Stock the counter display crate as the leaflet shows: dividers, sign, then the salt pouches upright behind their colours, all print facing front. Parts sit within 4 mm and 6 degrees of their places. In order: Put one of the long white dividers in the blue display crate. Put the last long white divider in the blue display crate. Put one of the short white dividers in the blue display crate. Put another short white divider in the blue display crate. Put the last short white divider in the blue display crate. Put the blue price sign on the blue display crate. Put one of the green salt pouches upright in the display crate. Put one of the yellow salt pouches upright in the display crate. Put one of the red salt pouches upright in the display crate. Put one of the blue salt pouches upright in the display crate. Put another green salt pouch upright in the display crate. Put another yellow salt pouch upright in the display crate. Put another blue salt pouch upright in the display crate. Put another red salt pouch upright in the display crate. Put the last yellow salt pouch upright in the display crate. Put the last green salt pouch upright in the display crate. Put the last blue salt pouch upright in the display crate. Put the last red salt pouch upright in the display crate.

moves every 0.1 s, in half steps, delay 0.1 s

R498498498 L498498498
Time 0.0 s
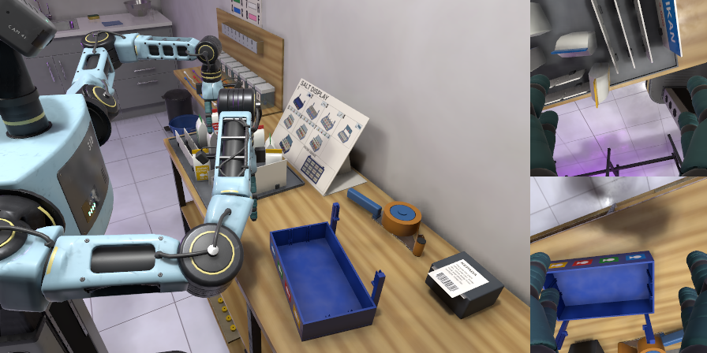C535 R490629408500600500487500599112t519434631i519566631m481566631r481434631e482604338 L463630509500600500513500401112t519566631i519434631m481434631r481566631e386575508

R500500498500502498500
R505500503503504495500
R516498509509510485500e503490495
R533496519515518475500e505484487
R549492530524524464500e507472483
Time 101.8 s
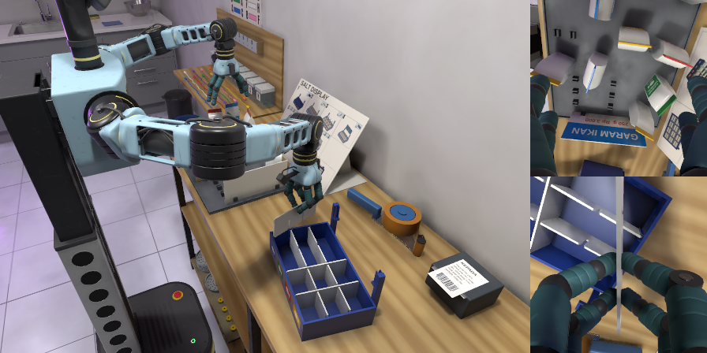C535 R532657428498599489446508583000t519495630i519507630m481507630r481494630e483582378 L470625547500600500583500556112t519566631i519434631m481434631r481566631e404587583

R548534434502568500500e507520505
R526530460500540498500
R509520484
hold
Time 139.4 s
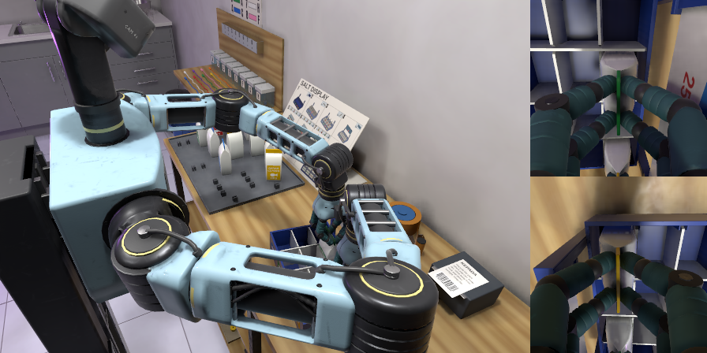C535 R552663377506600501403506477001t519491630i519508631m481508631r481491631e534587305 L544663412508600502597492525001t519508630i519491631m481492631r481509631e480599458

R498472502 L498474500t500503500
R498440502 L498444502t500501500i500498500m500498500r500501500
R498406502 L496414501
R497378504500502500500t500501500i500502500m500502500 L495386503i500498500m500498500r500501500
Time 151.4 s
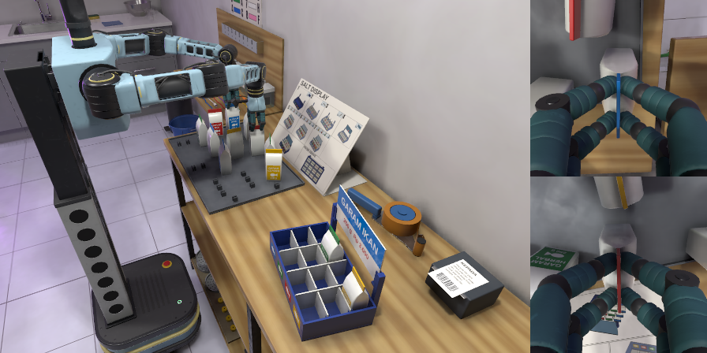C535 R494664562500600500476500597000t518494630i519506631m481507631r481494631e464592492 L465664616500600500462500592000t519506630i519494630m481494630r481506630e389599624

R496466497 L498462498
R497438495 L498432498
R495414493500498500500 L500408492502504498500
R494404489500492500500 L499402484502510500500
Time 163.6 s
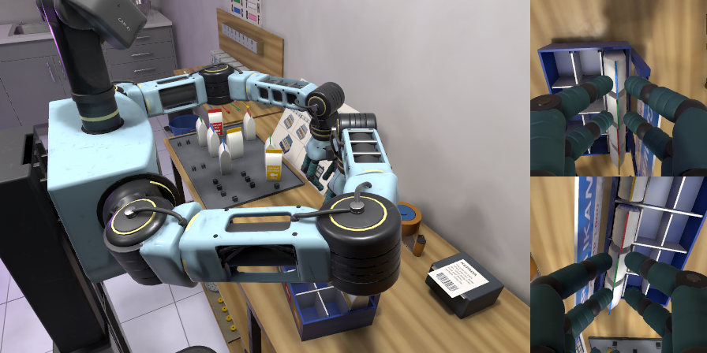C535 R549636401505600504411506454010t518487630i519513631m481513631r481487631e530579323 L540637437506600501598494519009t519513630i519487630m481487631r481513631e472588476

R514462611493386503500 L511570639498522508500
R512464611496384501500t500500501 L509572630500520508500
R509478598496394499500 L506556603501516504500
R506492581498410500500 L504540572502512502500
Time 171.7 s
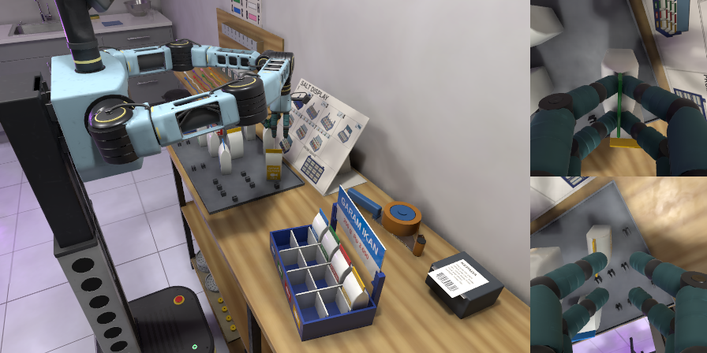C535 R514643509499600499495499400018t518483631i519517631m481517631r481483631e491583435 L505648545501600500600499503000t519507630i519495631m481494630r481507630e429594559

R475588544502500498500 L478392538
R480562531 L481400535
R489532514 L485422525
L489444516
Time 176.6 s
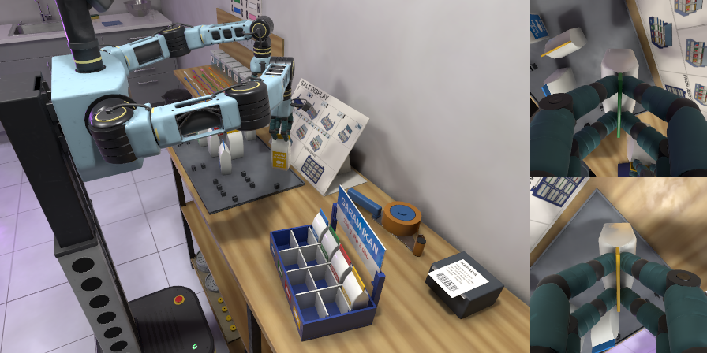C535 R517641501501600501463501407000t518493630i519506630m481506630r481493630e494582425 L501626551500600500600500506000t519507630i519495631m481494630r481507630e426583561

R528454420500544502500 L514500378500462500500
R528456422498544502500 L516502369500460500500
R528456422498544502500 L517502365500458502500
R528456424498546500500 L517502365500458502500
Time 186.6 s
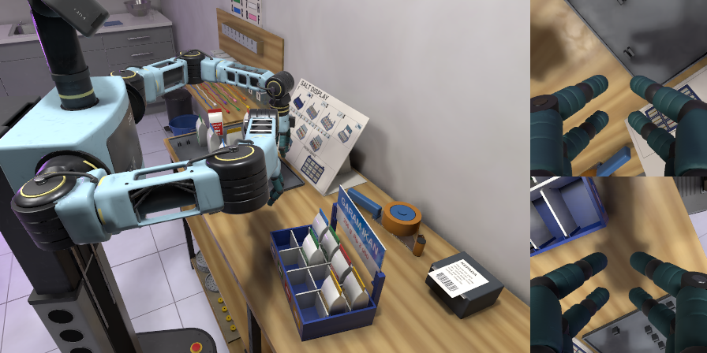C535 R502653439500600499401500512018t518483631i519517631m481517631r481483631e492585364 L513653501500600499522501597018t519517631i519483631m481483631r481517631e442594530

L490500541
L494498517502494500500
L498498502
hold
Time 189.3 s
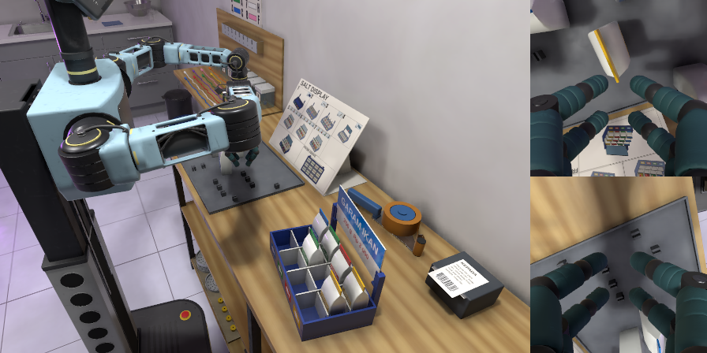C535 R484653487500600500400500493018t518483631i519517631m481517631r481483631e488585413 L479652561500600501491499600018t519517631i519483631m481483631r481517631e402594569

B500547537
B500548538
B501544535
B501534528
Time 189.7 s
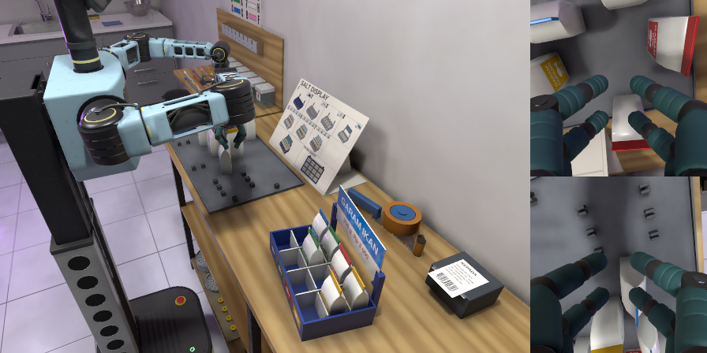C535 R470654521500600499402500482018t518483631i519517631m481517631r481483631e483585448 L456653593500600500480500598018t519517631i519483631m481483631r481517631e377594591

R505498487 B500521517
hold
hold
hold
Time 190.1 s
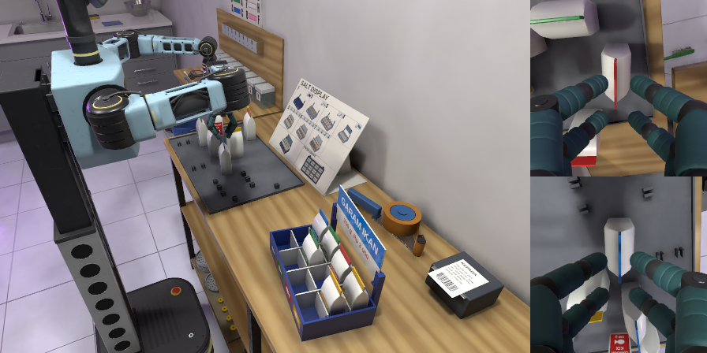C535 R465653531500600499403500477018t518483631i519517631m481517631r481483631e481585456 L448653602500600500475500597018t519517631i519483631m481483631r481517631e372594596

hold
hold
hold
hold
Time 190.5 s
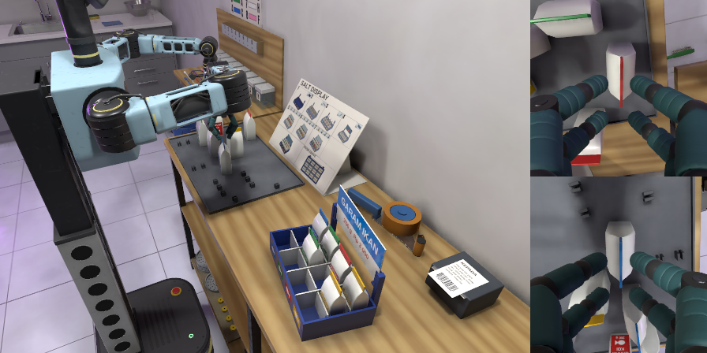C535 R465654530500600499403500477018t518483631i519517631m481517631r481483631e481585456 L448653602500600500476500597018t519517631i519483631m481483631r481517631e372594596

hold
hold
hold
hold
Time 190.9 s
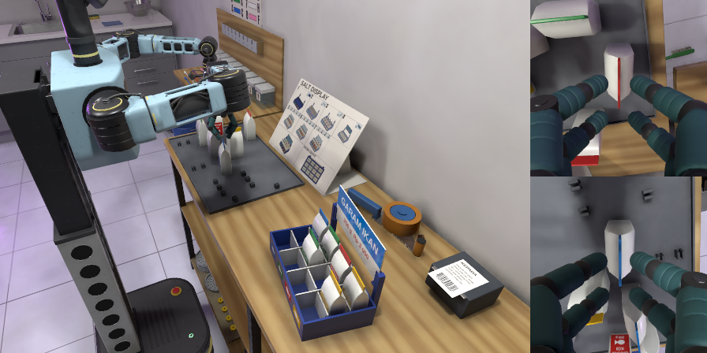C535 R465653530500600500403500478018t518483631i519517631m481517631r481483631e481585456 L448653601500600500476500597018t519517631i519483631m481483631r481517631e372594596

hold
R498510498 L498510498
R498522498 L498522498
R496540497 L496542497500498500500
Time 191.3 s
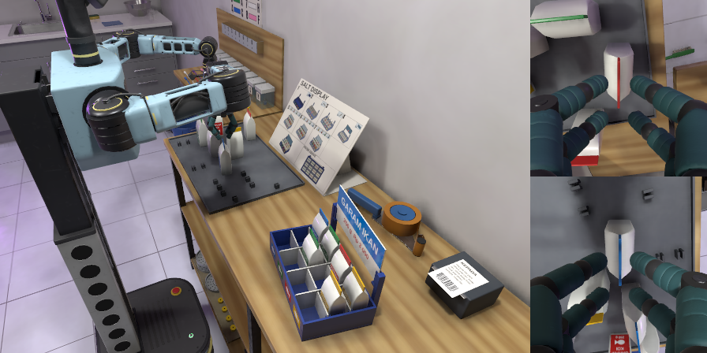C535 R465654530500600499403500478018t518483631i519517631m481517631r481483631e481586456 L448654602500600500476500597018t519517631i519483631m481483631r481517631e372594596

R496548497 L496552497
R496544497 L496548497
R498532498 L498534498
R498516498 L498516498
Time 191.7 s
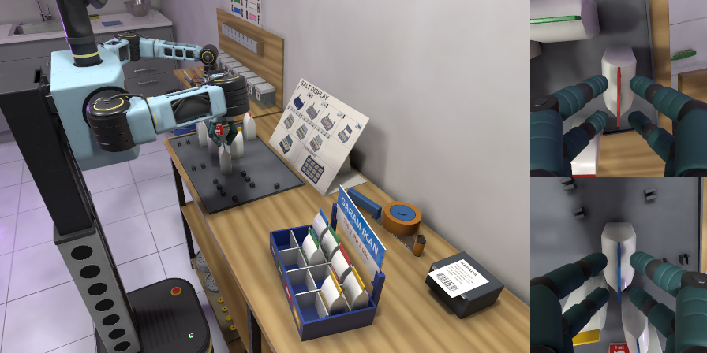C535 R465662530500600499403500478018t518483631i519517631m481517631r481483631e481590457 L448662602500600500475500597018t519517631i519483631m481483631r481517631e372596595

hold
hold
R499500496
hold
Rt500504500i500496500m500496500r500505500 Lt500495500i500506500m500504500r500496500
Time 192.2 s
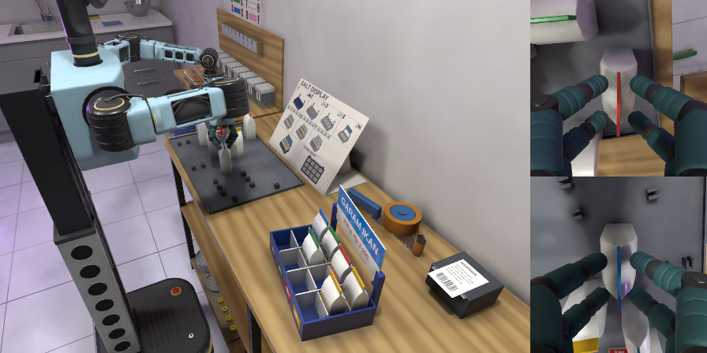C535 R465664530500600500403500478018t518483631i519517631m481517631r481483631e481590457 L448664602500600500475500597018t519517631i519483631m481483631r481517631e372596595

hold
R498498498t500505500m500496500r500505500 Lt500495500i500506500m500504500r500496500
Rt500505500i500496500m500496500r500505500 Lt500495500i500506500m500504500r500496500
Rt500505500i500496500m500496500r500505500 Lt500495500i500506500m500504500r500496500
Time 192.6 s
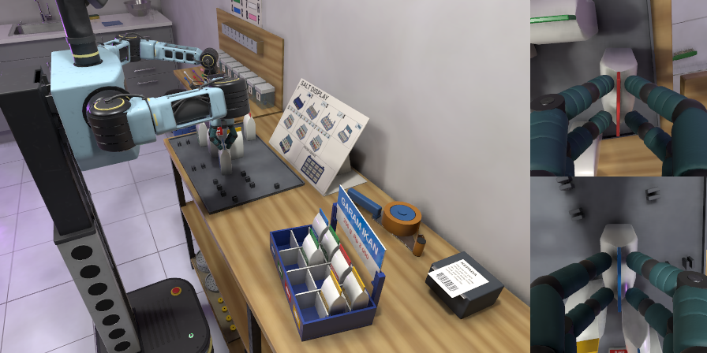C535 R465664530500600500403500478010t518487631i519514631m481514631r481488631e481590457 L448664602500600500475500597007t519512631i519489631m481487631r481513631e372596595

Rt500505500i500496500m500496500r500505500 Lt500495500i500506500m500504500r500496500
Rt500505500i500496500m500496500r500505500 Lt500495500m500504500r500496500
Rt500505500i500496500m500496500r500505500 Lt500500499i500501499m500504500r500496500
Rt501500500i500496500m500496500r500501500 Lt500501499m500504500r500496500
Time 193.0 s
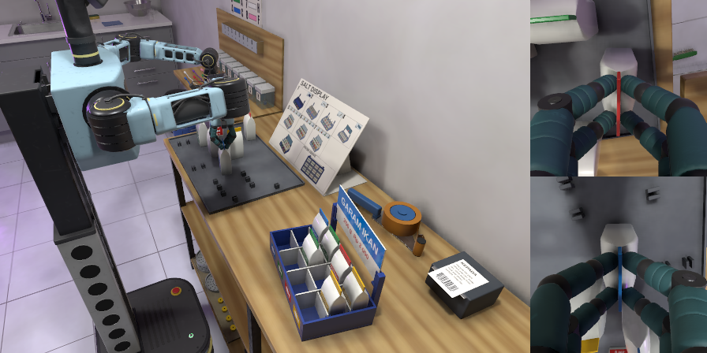C535 R465664530500600500403500478001t518493631i519510631m481510631r481493632e481590457 L448664602500600500475500597000t519508632i519492632m481491631r481509631e372596595

R498500498502502500500t500508496i500487494m500487494r500514493 Lt500498499i500504498m500501500r500499500
Rt500517489i500474484m500474484r500527482 L500498498t500488495i500518491m500513493r500487493
R498494498t500525483i500466474m500466474r500536471 L500494500t500479489i500531481m500527483r500473483
R500486498t500523485i500467476r500535473 L500486500t500474484i500538471m500535473r500465473
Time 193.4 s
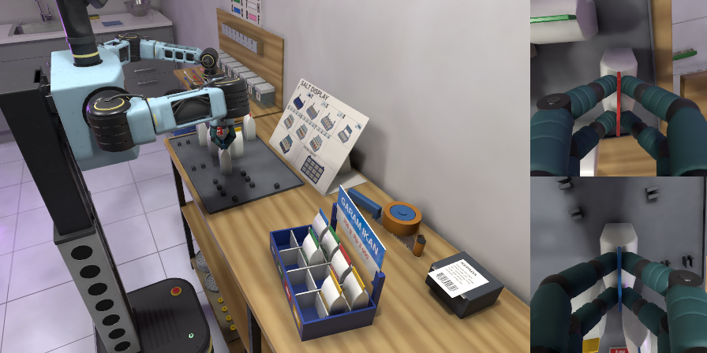C535 R465664530500600500402500478000t518495630i519507630m481507630r481495631e481590457 L448664602500600500475500597000t519507631i519493631m481493630r481507630e372596595

R505466497m500467476 L500466498m500534475r500466475
R511448494 L499446496i500537472
R522426490 L497424495t500476485m500533476r500467476
R531410488500498498500 L499406496
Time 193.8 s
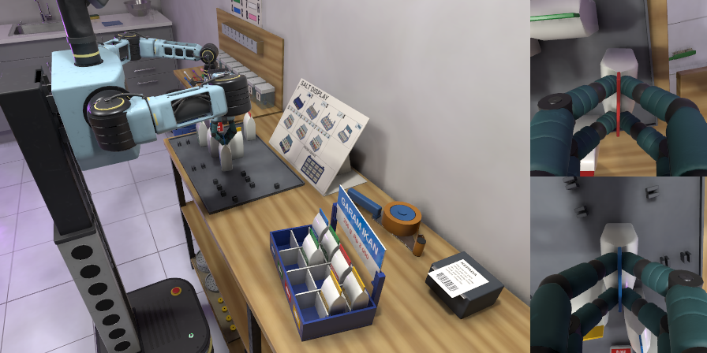C535 R467656530500600500402500478000t518495630i519507630m481507630r481495631e482587455 L448656602500600500475500597000t519506630i519494631m481494630r481506630e371595596

R537398487 L499392496
R544392486 L501386496
R544394486 L498388498
R542402486 L499396496
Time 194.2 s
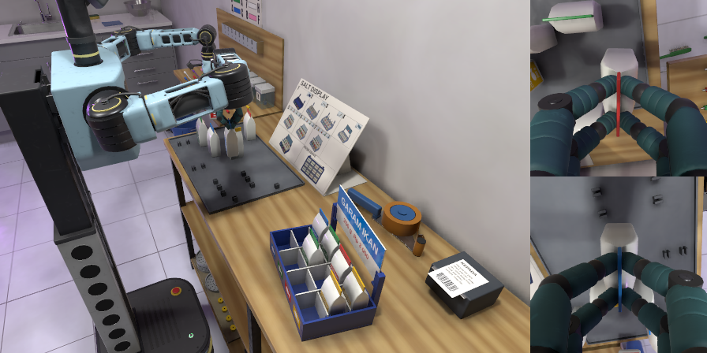C535 R473641529500600501403501478000t518495630i519507630m481507630r481495631e483581452 L448640602500600500475500597000t519506630i519494631m481494630r481506630e371592596

R531422488500498500500 L499414496
R522444490 L499438496
R511468494 L498466498
L498484498
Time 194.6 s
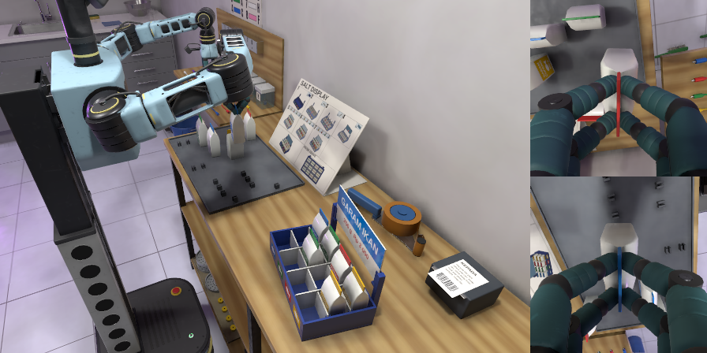C535 R479628527500600501403500477000t518495630i519507630m481507630r481495631e483575450 L448626602500600500475500597000t519506630i519494631m481494630r481506630e373588596

R498494498
hold
hold
hold
L499496496
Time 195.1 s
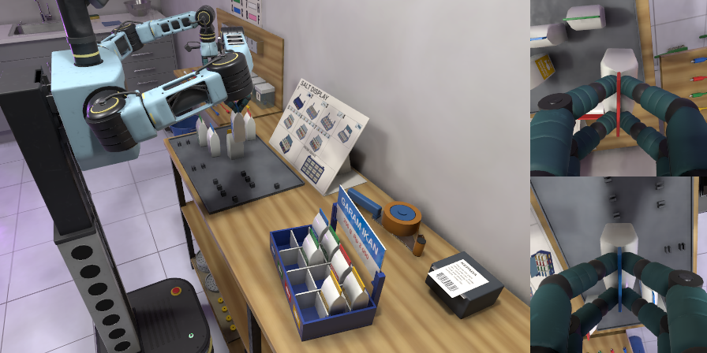C535 R479627527500600500403500477000t518495630i519507630m481507630r481495631e482574450 L448625602500600500475500597000t519506630i519494631m481494630r481506630e373588596

R499498496 L499496496
R499498494
hold
hold
hold
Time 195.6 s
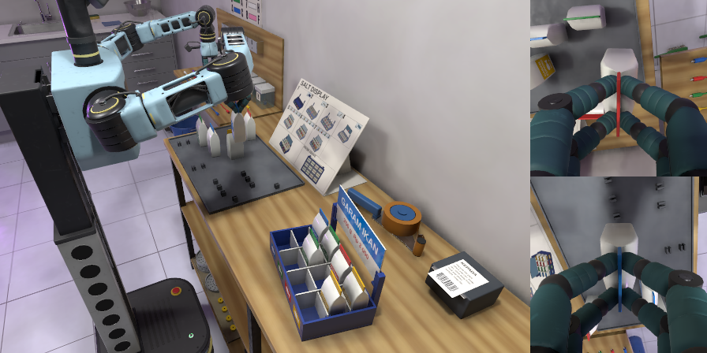C535 R479627527500600501403500477000t518495630i519507630m481507630r481495631e483574450 L448625602500600500475500597000t519506630i519494631m481494630r481506630e374588596

L499496496
hold
B500498500
Li500537471m500532477r500468477 B500492500
B500483500
B500473500
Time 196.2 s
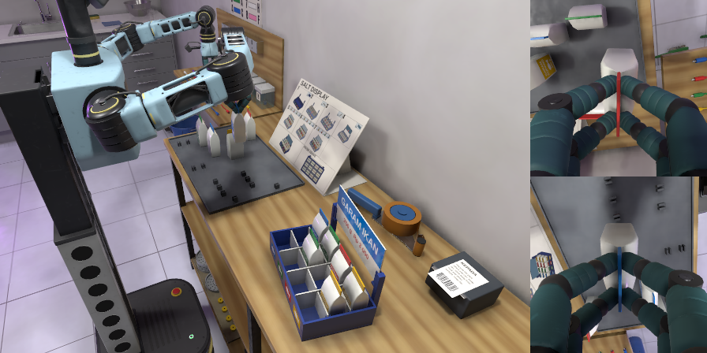C535 R480627525501600500403501477000t518495630i519507630m481507630r481495631e484574446 L449626600500600500475500597000t519506630i519494631m481494630r481506630e375588593

Rt500521487i500467475m500467475 B500463500
B500455500
B500448500
B500442500
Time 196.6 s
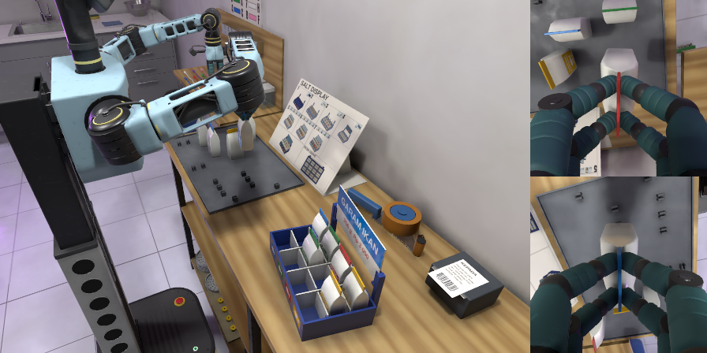C535 R487627510500600501403500477000t518495630i519507630m481507630r481495631e490574435 L456625585500600500475500597000t519506630i519494631m481494630r481506630e381588582

B500436500
B500432500
B500429500
B500428500
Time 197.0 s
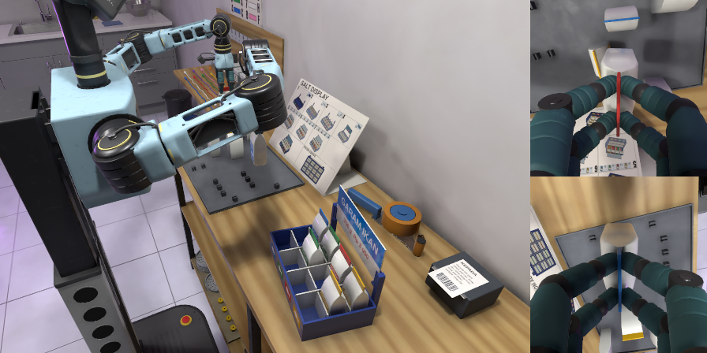C535 R501627483500600500403500477000t518495630i519507630m481507630r481495631e504574405 L470625558500600500475500597000t519506630i519494631m481494630r481506630e395588552

B500428500
B500429500
B500431500
B500434500
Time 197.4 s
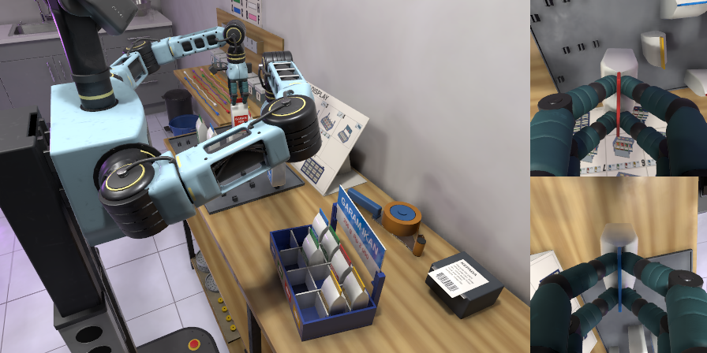C535 R514627456500600501403500477000t518495630i519507630m481507630r481495631e517574379 L483625531500600500475500597000t519506630i519494631m481494630r481506630e408588525

B500439500
B500445500
B500453500
Lt500475484i500538470r500468478 B500461500
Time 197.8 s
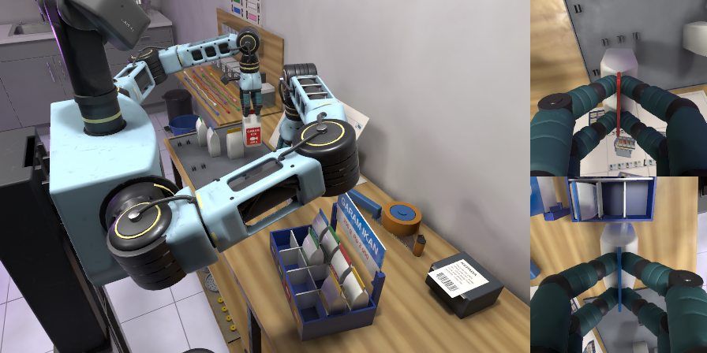C535 R523627437500600501403500477000t518495630i519507630m481507630r481495631e525574362 L492625512500600500475500597000t519506630i519494631m481494630r481506630e416588508

B500469500
B500478500
B500488500
hold
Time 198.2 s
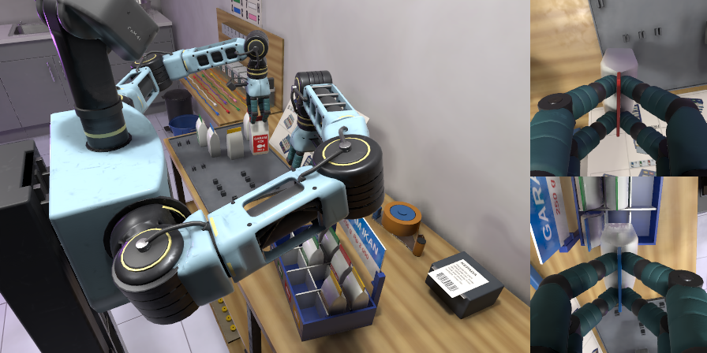C535 R528627426500600501403500477000t518495630i519507630m481507630r481495631e531574350 L498625501500600500475500597000t519506630i519494631m481494630r481506630e422588496

hold
hold
hold
hold
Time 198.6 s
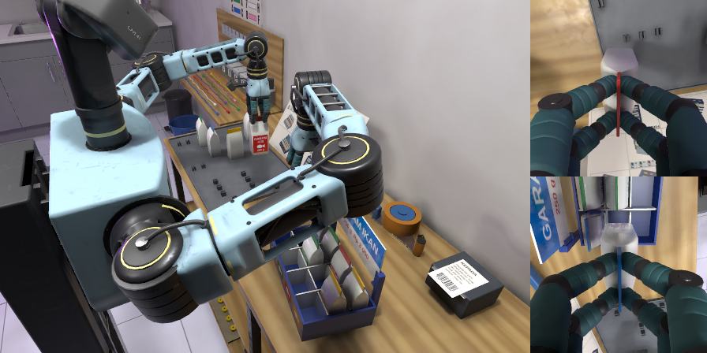C535 R528627427500600500403500477000t518495630i519507630m481507630r481495631e532574349 L497626502500600500475500597000t519506630i519494631m481494630r481506630e423588495

hold
hold
hold
hold
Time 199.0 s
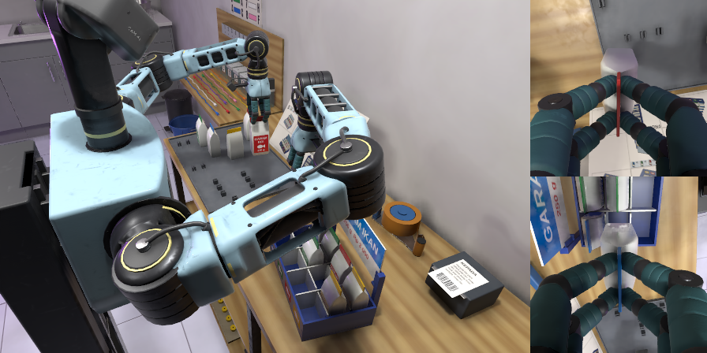C535 R528627426500600501403500477000t518495630i519507630m481507630r481495631e532574349 L498625501500600500475500597000t519506630i519494631m481494630r481506630e423588495

R499512496
R503532495
R503564495500500502500
R503588495
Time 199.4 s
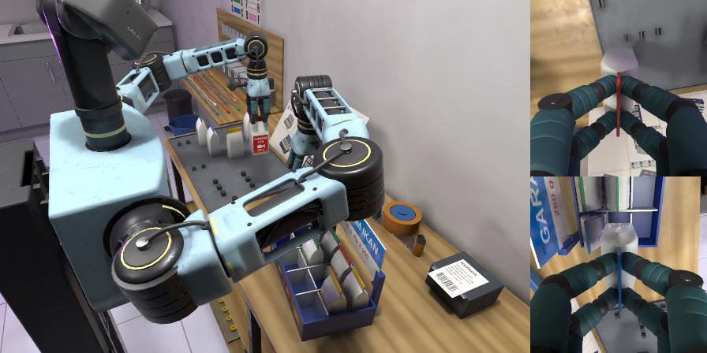C535 R529631426500600501403500477000t518495630i519507630m481507630r481495631e532575349 L497625501500600500475500597000t519506630i519494631m481494630r481506630e423588495

R501588496
R499568496
R499536496
R497514495
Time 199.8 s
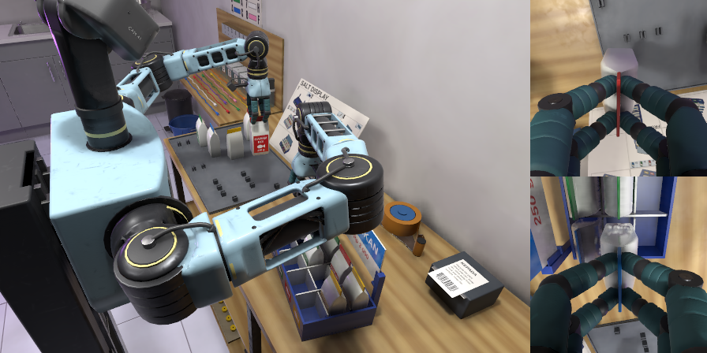C535 R529646426499600500403499477000t518495630i519507630m481507630r481495631e533583349 L498625501500600500475500597000t519506630i519494631m481494630r481506630e423588495

hold
hold
hold
R498510498
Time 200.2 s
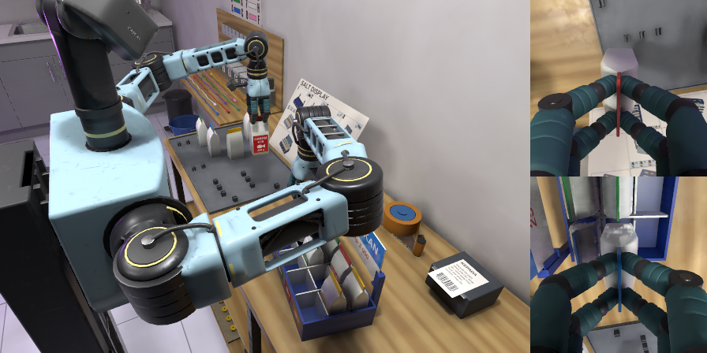C535 R529646426499600500403500477000t518495630i519507630m481507630r481495631e533583349 L497625501500600500475500597000t519506630i519494631m481494630r481506630e423588495

R498526498 L499496496
R499552496t500520488i501467475m501466474r501534474
R501568496 Li500538469m500531478r500469478
R499570496
